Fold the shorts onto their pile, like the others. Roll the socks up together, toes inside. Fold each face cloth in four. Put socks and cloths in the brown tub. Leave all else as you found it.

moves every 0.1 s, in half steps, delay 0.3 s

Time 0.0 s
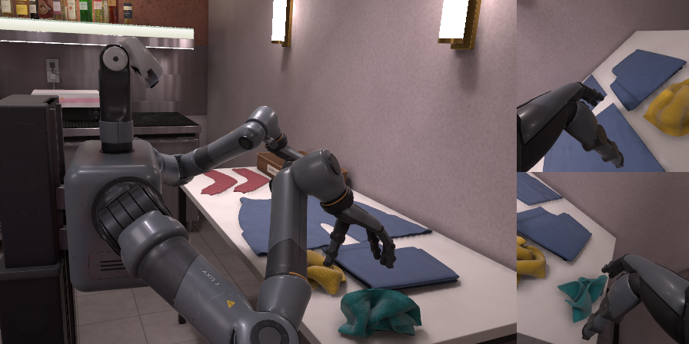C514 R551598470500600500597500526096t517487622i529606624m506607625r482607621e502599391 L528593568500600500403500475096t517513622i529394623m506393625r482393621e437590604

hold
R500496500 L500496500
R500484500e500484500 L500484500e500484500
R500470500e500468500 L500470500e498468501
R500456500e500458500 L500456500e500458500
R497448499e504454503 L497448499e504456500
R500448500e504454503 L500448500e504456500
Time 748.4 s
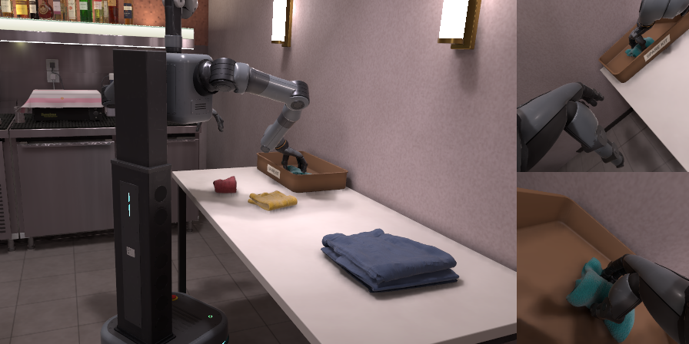C514 R545631778509599504592490537046t518517623i527580624m506579624r484580621e536536692 L443592817500600500405500470096t517513622i529394623m506393625r482393621e335554783

R502506499t500495500i501506500m500506500r500505500
hold
Ri500503500
R502504499500500500500i500501500m500501501r500500501
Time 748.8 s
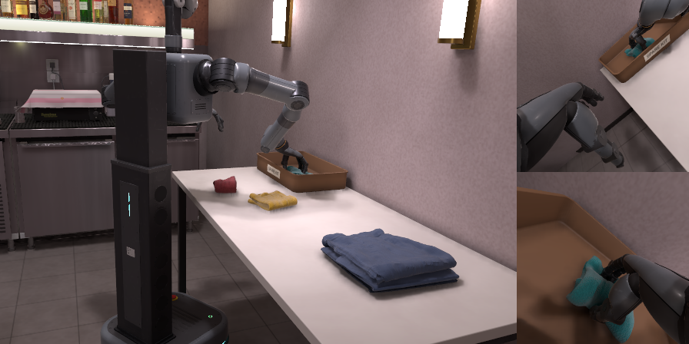C514 R545632778509599504592490537056t517513623i527585624m506585624r484586620e536536692 L443592817500600500405500470096t517513622i529394623m506393625r482393621e335554783

Rt500503501i500499501m500501501r500497501
Rt500509500i500495501m500498501r501494500
Rt501515499i499492500m500496500
Rt501518498i499489500m500495500
Rt501512498m500495499r500496500
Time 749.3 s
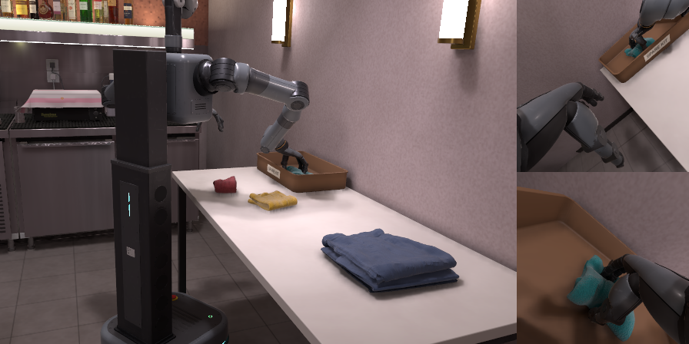C514 R545632778510599504592490537060t517511624i527588625m506588624r484587621e536536692 L443592817500600500405500470096t517513622i529394623m506393625r482393621e335554783

Rt500506499i499492500m500495500r501494500
Rt500501500m500495500r501493500
Rt499498501r501493500
Rt499497501
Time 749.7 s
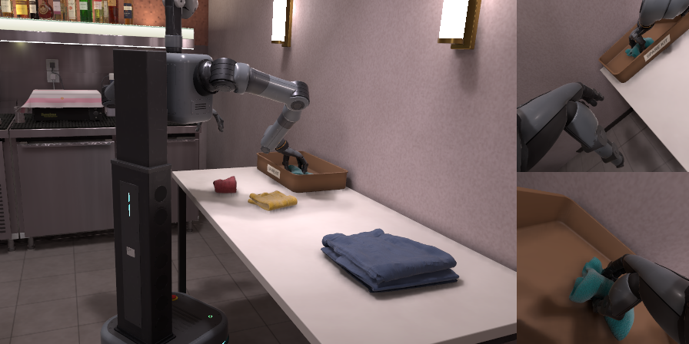C514 R546632778510599504592489537038t518527622i527580625m506583624r484582621e536536692 L444592817500600500405500470096t517513622i529394623m506393625r482393621e335554783

Ri500497500r500496500
Rt500498500r500497500
Rr500497500
Rt500499500i500498499
Rm500499501
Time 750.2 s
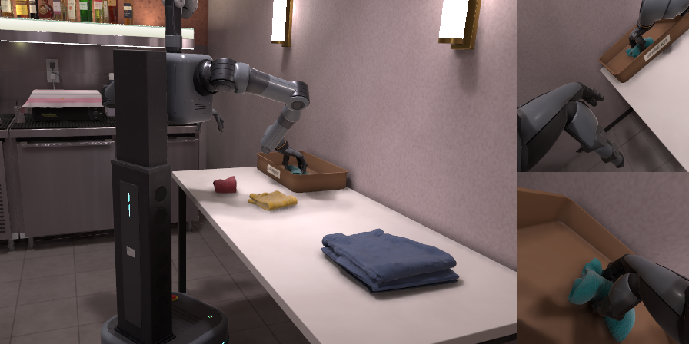C514 R546632778510599504592489537037t517525623i526578625m506579624r485575621e536536692 L443592817500600500405500470096t517513622i529394623m506393625r482393621e335554783

Ri500499500
Rt500499500
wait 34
R504498500496500506500
R506494499494500514500t500498501r500501500
R506494499493500517500t500492501i500504500m500504500r499507500
R507492501492500515500t500494500i500501500m500501500r500505500
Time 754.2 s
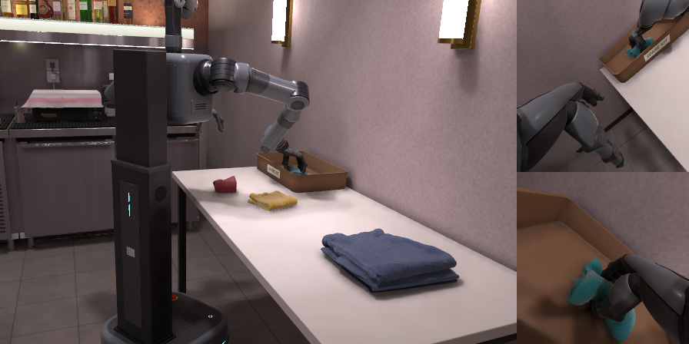C514 R546631778509599504592490537040t517522623i526578625m506578625r485574621e536536692 L443592817500600500405500470096t517513622i529394623m506393625r482393621e335554783

R507494501495500512500t500491500i501506500m500506500r499509500
R507496501496500511500t500498500i500501500m500501500r500502500
R508498503t500498500i500503500m500503500r500502500
R508498503t500502500i500498500m500498500r500497500
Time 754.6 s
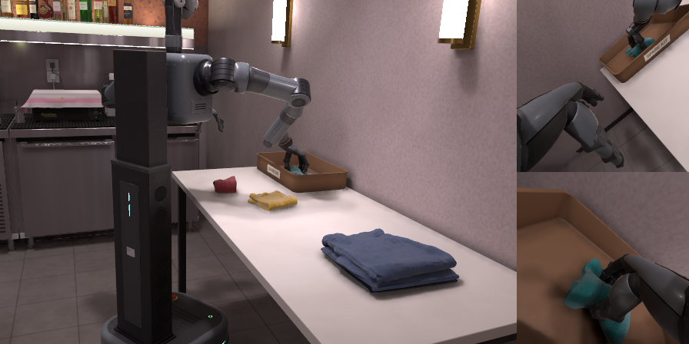C514 R546630778499600499593501538046t517516624i526579625m506579624r485578621e537534692 L443592817500600500405500470096t517513622i529394623m506393625r482393621e335554783

R507500501t500506499i500497500m500499500r501494500
R508500503498500501500t500513498i500494499m500497499
Rt501519497i499490499m500495499
R505500502501500502500t501519496i499489498m500494499r500497500
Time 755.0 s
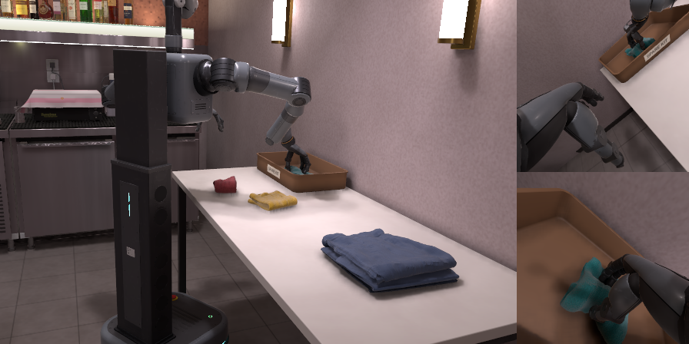C514 R548629778495600498592506538050t517514624i527580625m506580624r484580621e537532692 L444592817500600500405500470096t517513622i529394623m506393625r482393621e335554783

Rt501514497i499490499m500494500r500496500
R503502501t501509498i499492499m500494500r500495500
R500504500501500493500t500503500i500495500r501494500
R500504500504500489500t500501500i500497499
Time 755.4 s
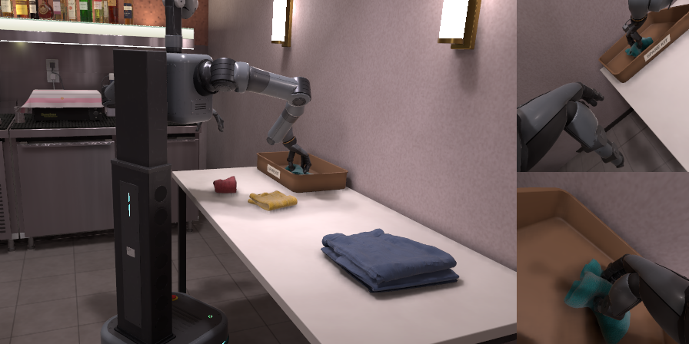C514 R549629778494600498592507538025t518531621i526571624m506575623r485574621e537532692 L444592817500600500405500470096t517513622i529394623m506393625r482393621e335554783

R499506498505500488500t500498501i500499500m500499500r500499500
R499508498505500488500t500493502i500502501m500501501r500503500
R499508498503500492500t499490502i500504501m500502501r500505500
Rt499491502i500504501
